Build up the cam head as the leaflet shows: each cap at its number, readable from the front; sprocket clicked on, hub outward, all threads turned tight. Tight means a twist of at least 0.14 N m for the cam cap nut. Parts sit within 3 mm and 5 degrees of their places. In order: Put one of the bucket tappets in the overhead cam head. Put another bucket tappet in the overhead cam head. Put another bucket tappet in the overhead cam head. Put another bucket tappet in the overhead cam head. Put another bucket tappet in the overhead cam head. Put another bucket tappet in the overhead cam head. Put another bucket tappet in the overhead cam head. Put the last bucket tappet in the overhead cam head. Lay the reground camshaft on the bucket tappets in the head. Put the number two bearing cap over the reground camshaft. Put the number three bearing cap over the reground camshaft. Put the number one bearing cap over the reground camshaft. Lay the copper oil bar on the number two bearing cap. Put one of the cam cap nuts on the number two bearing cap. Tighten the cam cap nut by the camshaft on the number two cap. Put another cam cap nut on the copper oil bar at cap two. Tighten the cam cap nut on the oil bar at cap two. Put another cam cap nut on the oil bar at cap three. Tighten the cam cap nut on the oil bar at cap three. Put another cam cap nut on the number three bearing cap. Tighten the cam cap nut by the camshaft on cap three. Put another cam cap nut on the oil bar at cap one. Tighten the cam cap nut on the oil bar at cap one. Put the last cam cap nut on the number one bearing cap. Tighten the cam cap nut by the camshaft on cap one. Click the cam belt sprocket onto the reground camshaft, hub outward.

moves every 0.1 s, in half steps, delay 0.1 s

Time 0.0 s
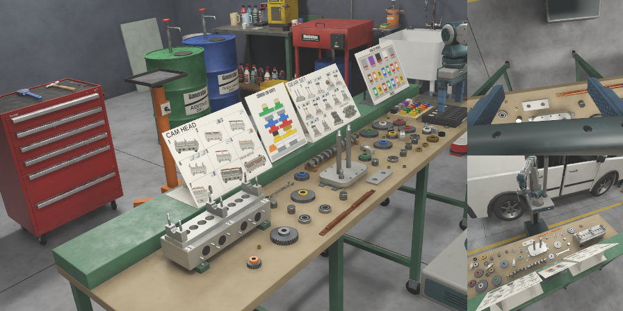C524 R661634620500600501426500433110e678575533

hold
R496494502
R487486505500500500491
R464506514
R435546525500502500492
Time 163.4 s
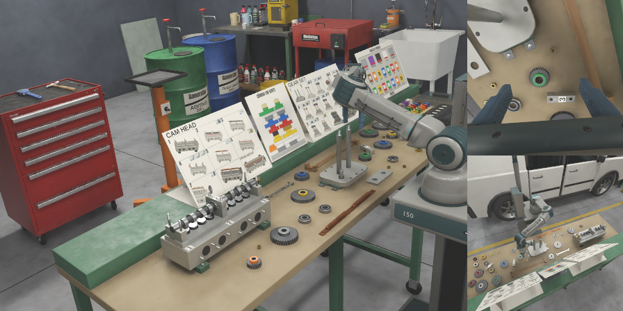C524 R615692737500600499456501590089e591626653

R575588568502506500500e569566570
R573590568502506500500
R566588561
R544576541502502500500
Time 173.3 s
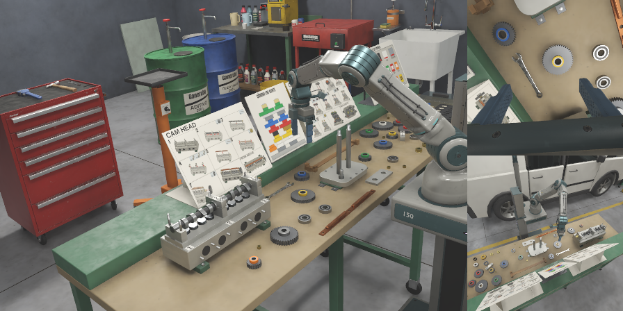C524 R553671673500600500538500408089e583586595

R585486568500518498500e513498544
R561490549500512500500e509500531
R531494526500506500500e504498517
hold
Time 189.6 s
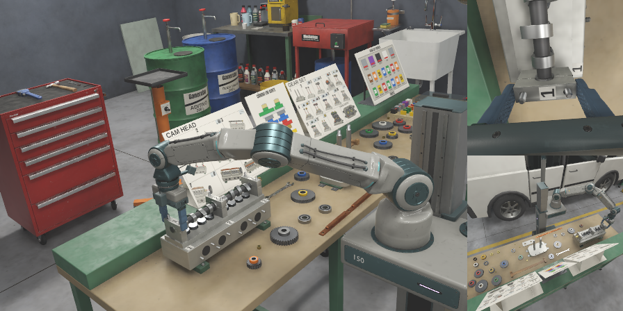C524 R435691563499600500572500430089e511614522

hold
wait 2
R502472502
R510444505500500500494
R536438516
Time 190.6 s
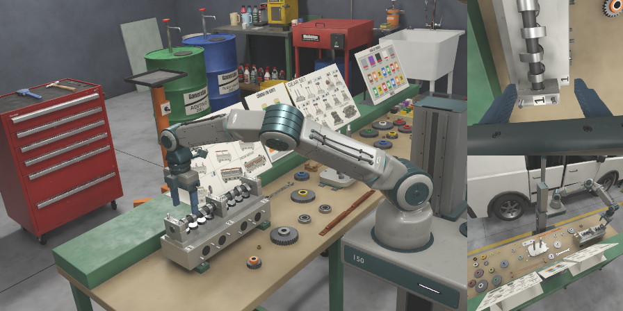C524 R451680570499600499572500430069e522597520

R623498549500498498492e550438501
R623500551e549442509
R623500553500500498493e551446516
R627500554e550450519
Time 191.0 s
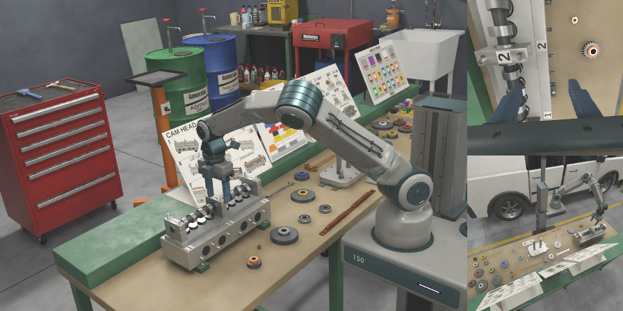C524 R477680580500600499573500431054e532585522

R625500554500500500496e550456523
R613508548e542464525
R604518543500500498497e529474527
R610536546e522482537
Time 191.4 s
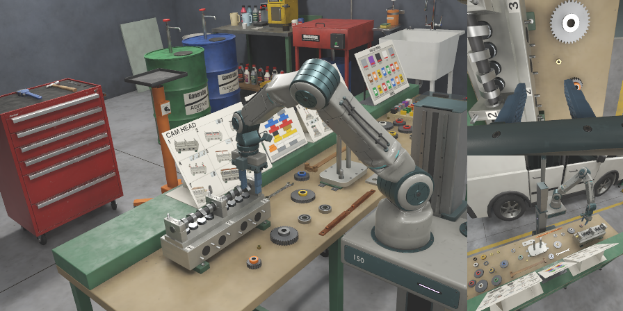C524 R502681591499600499573500431047e541577527

R623548551502500500497e519486548
R625552554e516492556
R619550549500500500497e511496564
R614550546e509502569
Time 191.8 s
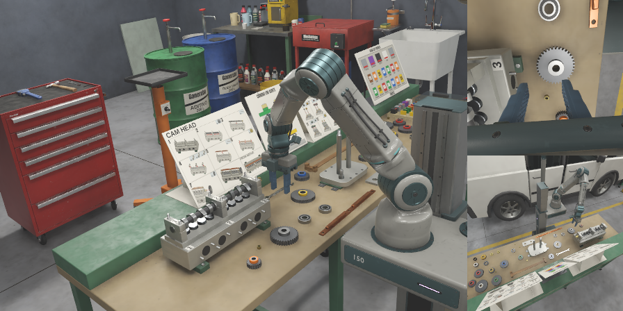C524 R526691601499600500573500431041e544575539

R613548548e510506576
R615548549e511510582
R615548549502498500495e517514588
R615550549
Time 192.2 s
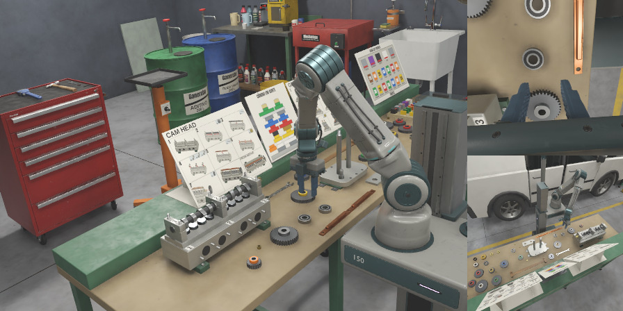C524 R550701611500600499573500431036e547577556

R614548546500500500497
R604544543
R594540540502500498500
R577538530
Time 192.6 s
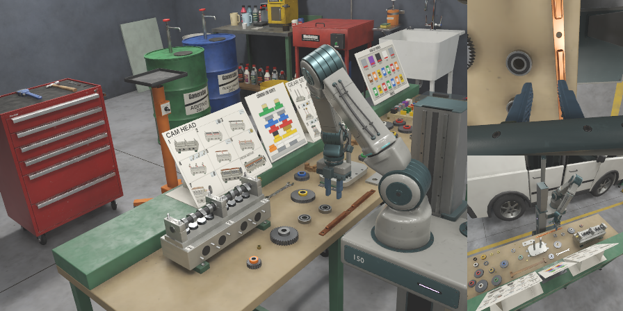C524 R573711621500600499573500432033e554581576

R552538520
R527530511
R510514505
hold
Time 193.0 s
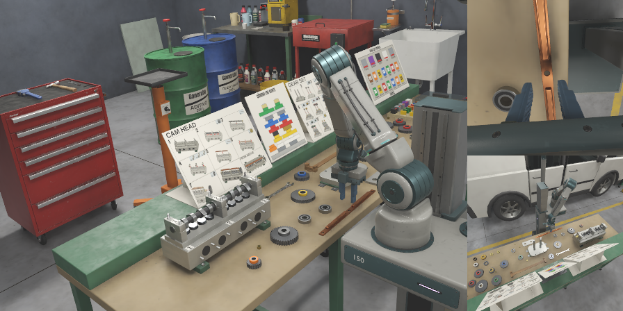C524 R582718625500600500573500432033e562583585

hold
hold
R504524498
R504546496
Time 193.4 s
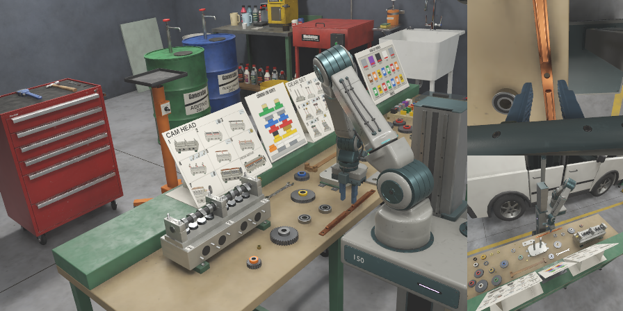C524 R582718625500600500573500432033e563584586

R504554498
R500544500500498502500
R500524500
R502508500500500500500
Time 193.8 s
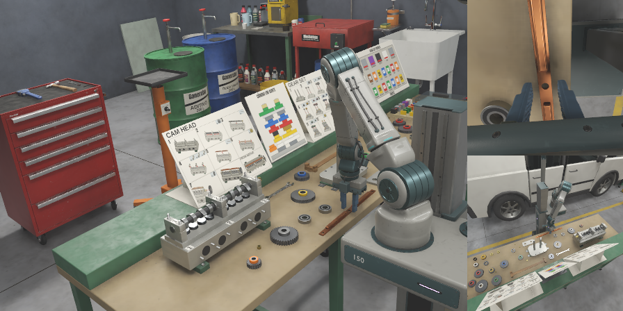C524 R583728624500600500574500433033e571588595

hold
R498500498500500500468
hold
hold
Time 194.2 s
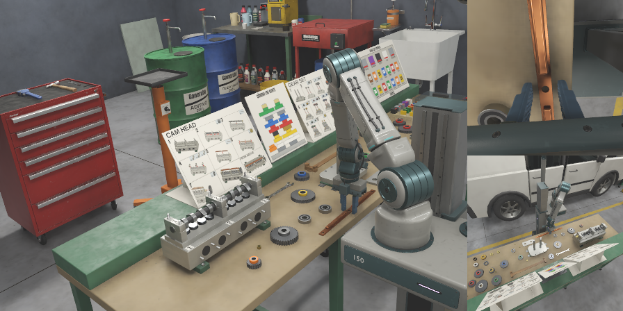C524 R583728624500600500574500432018e570588595

hold
hold
hold
R500468500e503476476
R494434499e505454450
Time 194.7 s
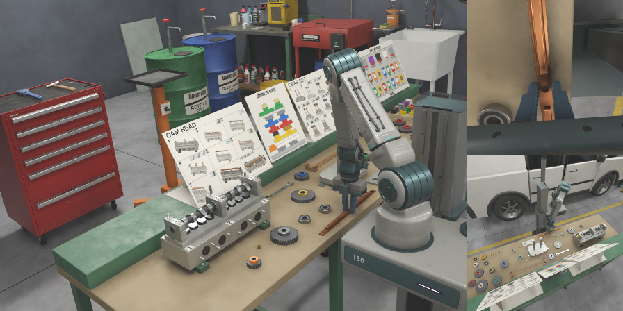C524 R583726624500600500574500433018e571586593

R471412493e498440427
R439412485e483446416
R407424482e463458414
R386436478498500498500e452472418
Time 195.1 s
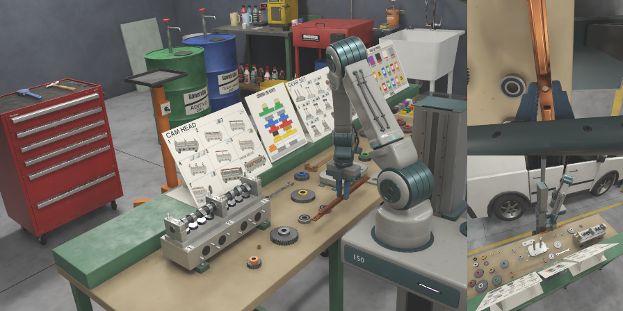C524 R572709622499600500574501432018e568575577

R374442474e452480422
R374442474500502500500
R374442474
R376442477
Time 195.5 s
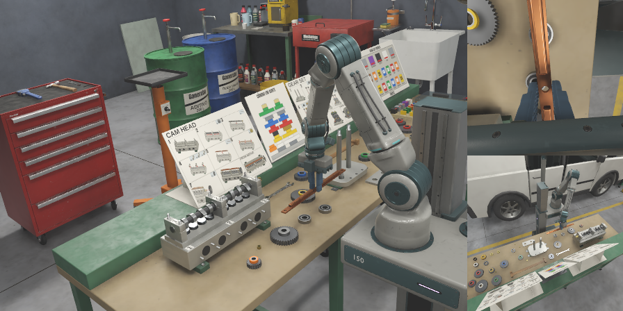C524 R546697617500600500573500432018e559572561

R376444477
R374444474
R374446474500500500500
R374450474
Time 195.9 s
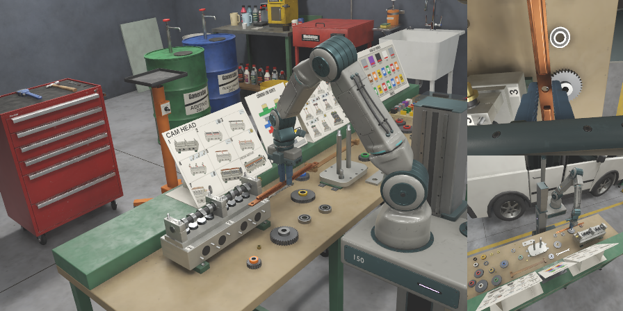C524 R519686611500600500573500431018e554572552

R372460474
R368470474500502500500e444530480
R366480474e435540485
R364486473e435546491
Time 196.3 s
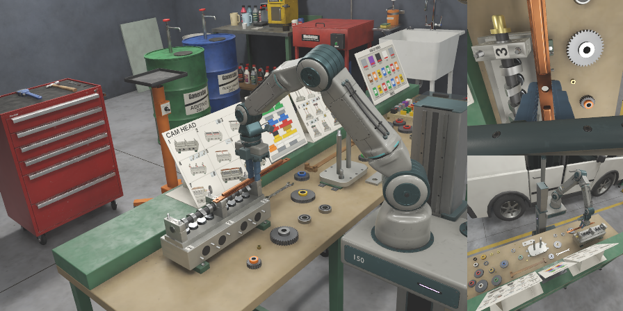C524 R492679606501600500572500431018e543578548

R366490472e434552495
R372492474
R396494479500500502500
R425494486
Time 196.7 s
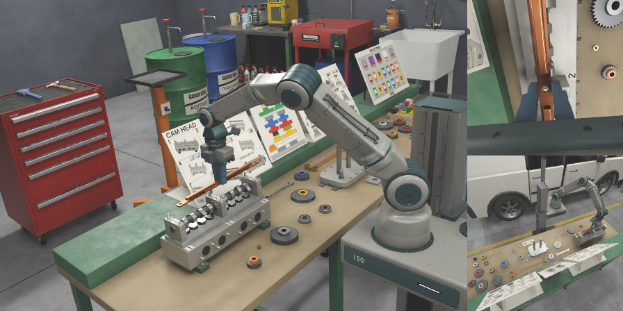C524 R466677600501600500572499431018e530589548

R462494494
hold
hold
hold
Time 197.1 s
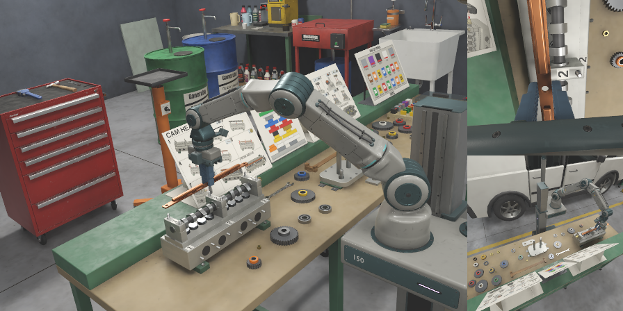C524 R461677599500600500572500430018e528591548

hold
hold
R500516498
R500534498498500502500
R500538498
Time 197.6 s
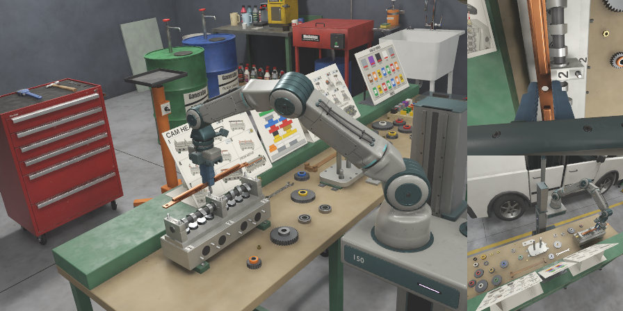C524 R461679599500600500572500430018e527592549

R502530500
R502526498
R500526500
R500516500
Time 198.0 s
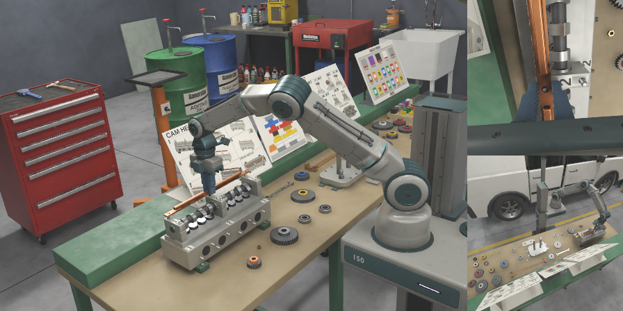C524 R461686599499600499572500430018e525594549

hold
hold
R500500500
hold
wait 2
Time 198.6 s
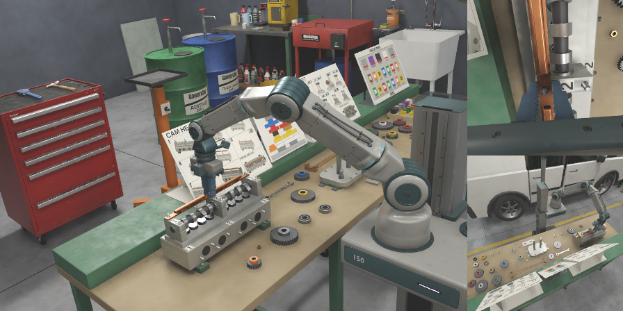C524 R461688599499600499572500430018e525594550

R500502500500500500512
hold
hold
hold
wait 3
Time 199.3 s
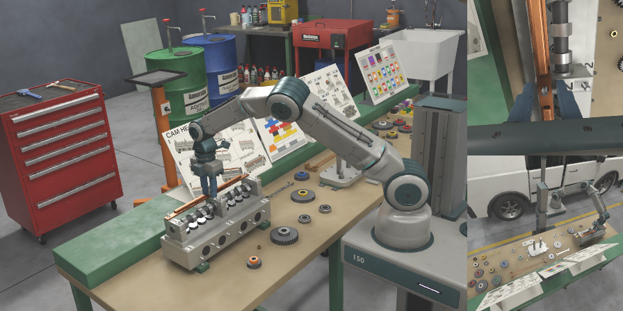C524 R461688599499600499572500430030e525594550

hold
R502472500
R509448507
R539454534500504500500
R570482564500508500497
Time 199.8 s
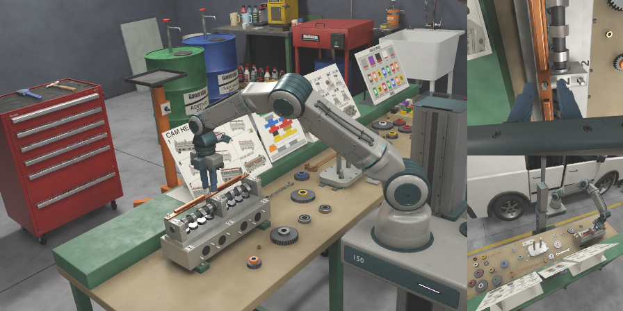C524 R464680602499600499571500430030e528591550

R588498582500510500500e529478527
R593500584500510500500
R596500583500510498500
R595500587500510498500
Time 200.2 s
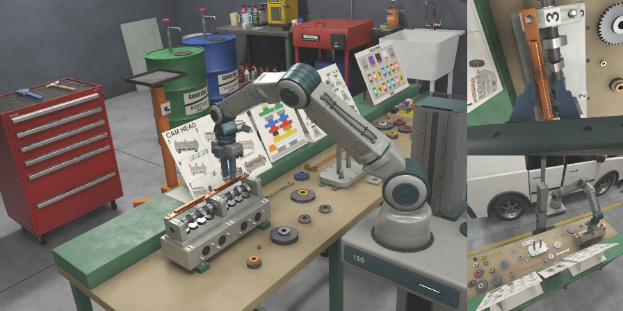C524 R483680619499600499566500425027e535587557

R595500589502510500500
R595504587502512500500
R590526578500510498500
R577552569500508498500
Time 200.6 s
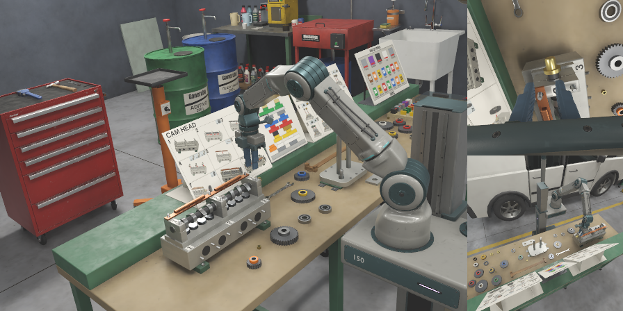C524 R503682637500600500560500420027e540586567

R553578550500506500500e491534543
R531588529
R518586516502502500500
R513574511
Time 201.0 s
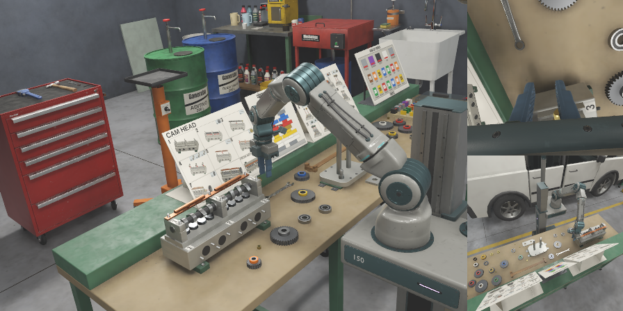C524 R511699645500600500558500418027e538594576

R508544505
R502516500
hold
hold
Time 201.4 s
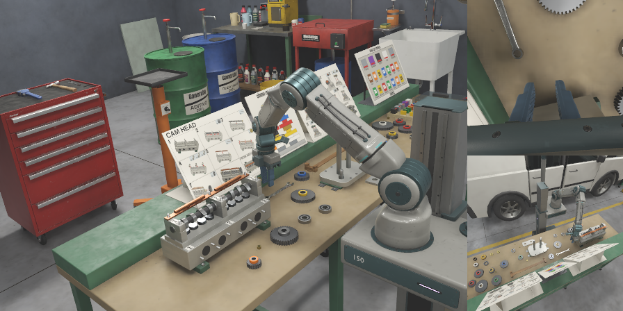C524 R512705645500600500557500418027e537596578

hold
hold
R500498500
hold
R500498500
R500498500
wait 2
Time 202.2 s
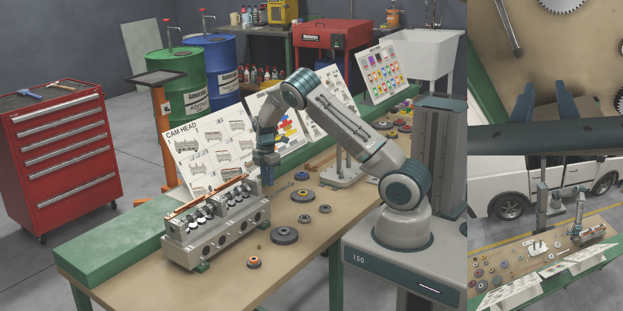C524 R512704645500600500557500418027e537596577

B497500500
B487500501
B472500502
B457500502
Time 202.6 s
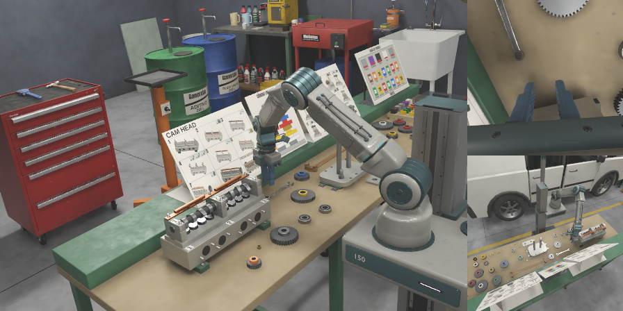C524 R515704648500600500558500418027e541596581

B447500503
B440500504
B438500505
B439500505
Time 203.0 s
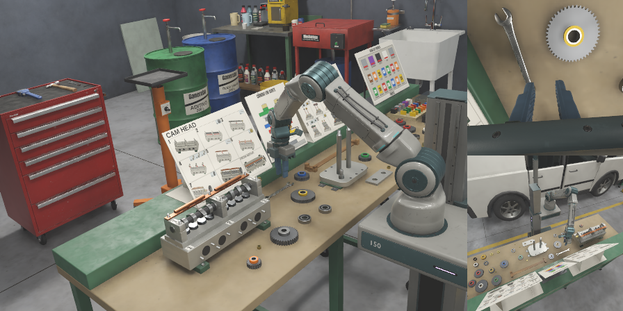C524 R531704665500600500558500419027e557596597

B445500505
B454500504
B467500503
B482500501
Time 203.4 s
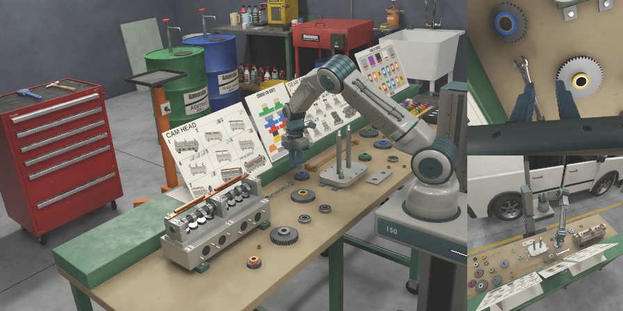C524 R544704678499600500559500419027e571596611

hold
hold
hold
hold
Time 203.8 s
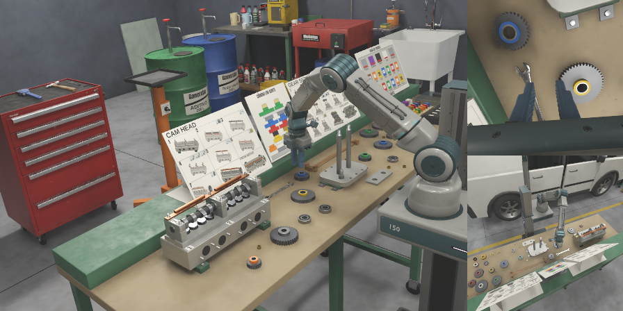C524 R544704679500600500559500420027e572596611

hold
hold
R522486520500502500500
R548470543500504500500
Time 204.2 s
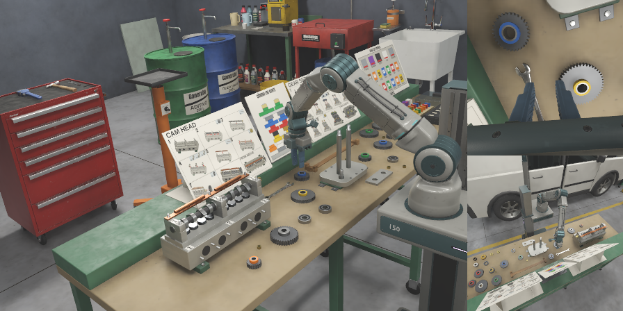C524 R545704680500600500559500419027e572596612

R573456568500508500500
R586452580500510500500
R595456589500512500500
R599466593500512500500
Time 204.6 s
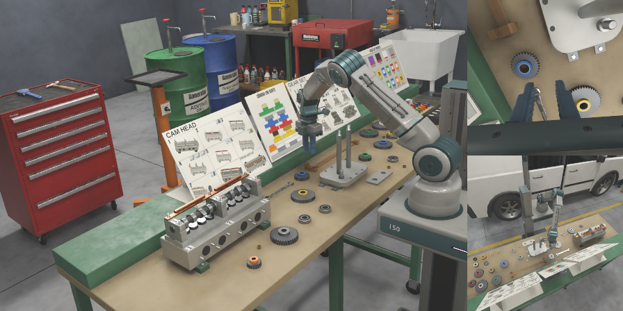C524 R562694696500600500553500415027e581594621

R604480598500512500500e543530565
R610492602500512500500e545542571
R608500600500512500500
R601504593500510500500
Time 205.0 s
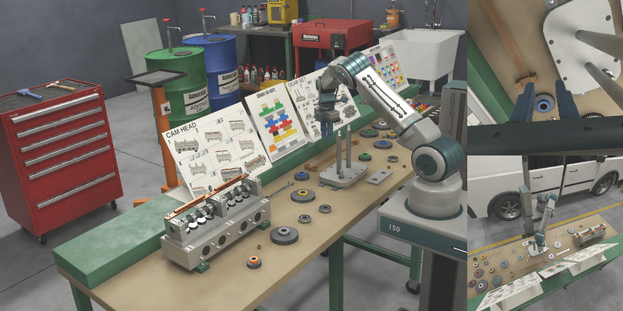C524 R584692717500600500546500411027e591602635

R586522580500508500500
R571546568500508500500
R558584557502508500500
R549610548502506500500
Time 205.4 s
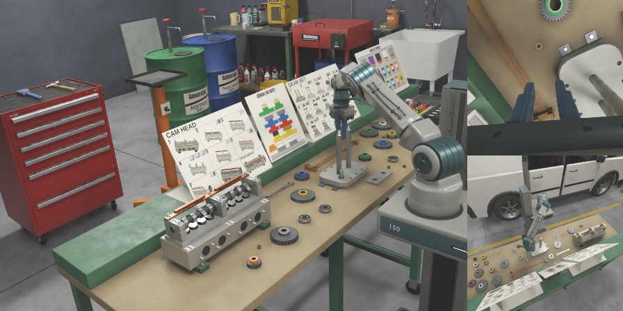C524 R600701732500600499540500408027e601617648

R533604530
R515576514
R502538504
hold
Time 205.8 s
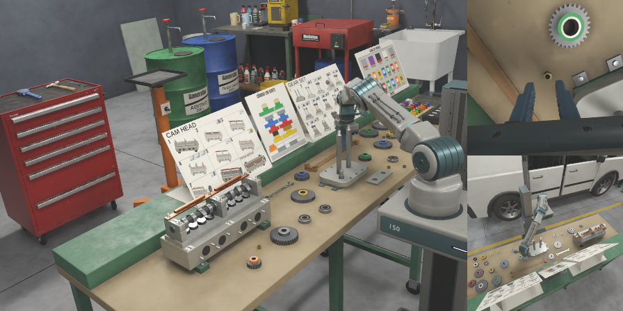C524 R604718736500600500539500408027e604628654

R500500500
hold
R500502498
R504522496
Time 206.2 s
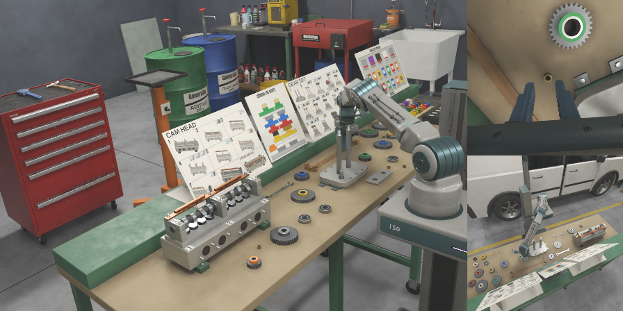C524 R604718736500600500539500408027e604628654

R507544495
R507550495
R502542498
R500524500
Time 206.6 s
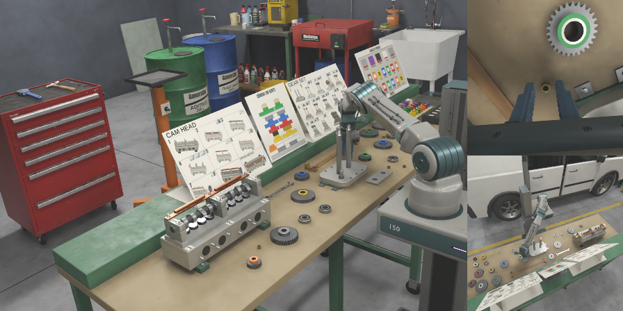C524 R605727735500600500539500408027e604632655

hold
R500500500
R500500498500500500473
hold
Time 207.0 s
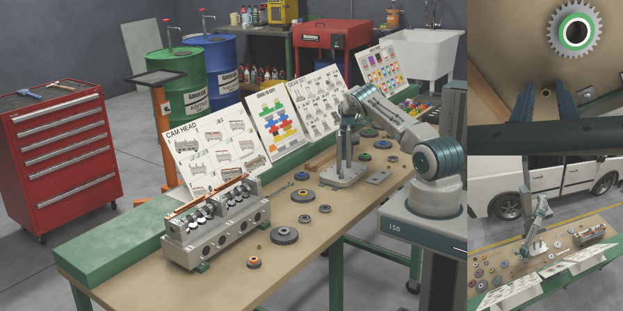C524 R605728736500600500539500408012e604633655

hold
hold
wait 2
R500468500e493484493
R498434498
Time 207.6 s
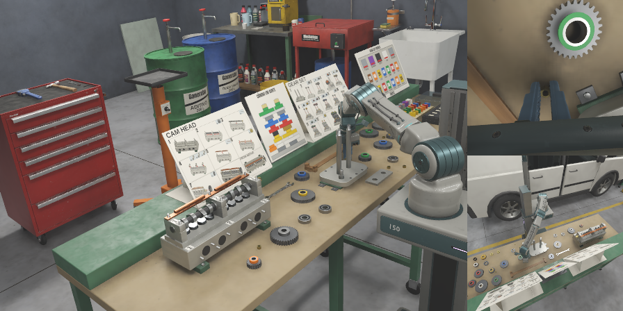C524 R605726736500600500539500408012e604632655

R489398491500496500500
R482384478500494500500
R469382467500490500500
R457396453498486500500
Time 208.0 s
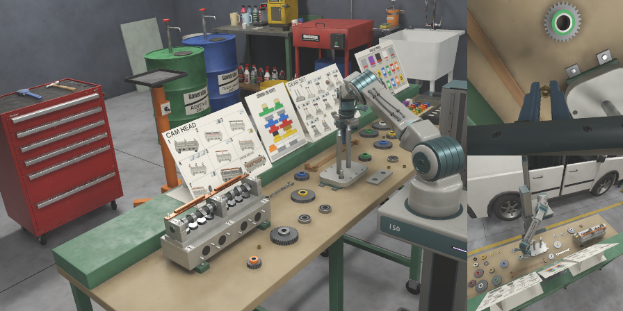C524 R602704732499600501543501410012e601616648

R442420439498478500500
R428442424498474500500e457426433
R415464410500470500500
R408478404500468500500
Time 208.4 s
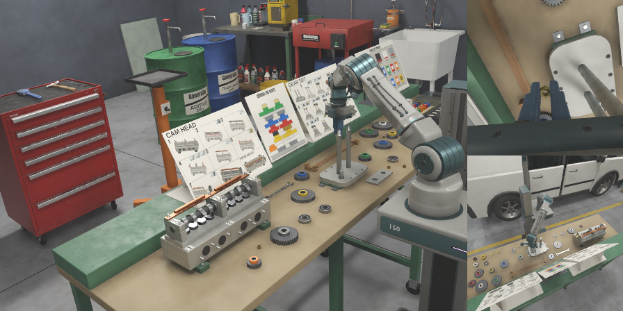C524 R587691716499600500558501419012e593600635

R408486402500468498500
R408488402498468498500
R406488401498466500500
R406488403500466500500
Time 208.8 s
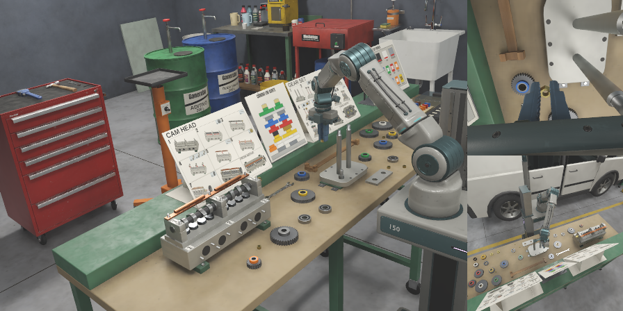C524 R568688696500600500576500435012e587589620

R406488403500468500500e473468433
R406488401500468500500e475474435
R406488401498468500500e478478439
R408486402498468500500e482482444
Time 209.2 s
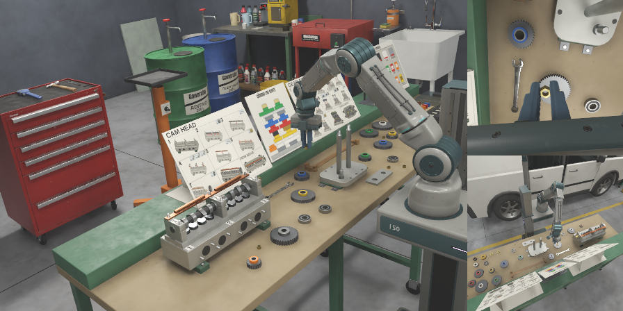C524 R549685675500600500589500455012e582583606

R406486401500466500500
R406488401500466500500
R406488401500468500500
R408488404498468500500
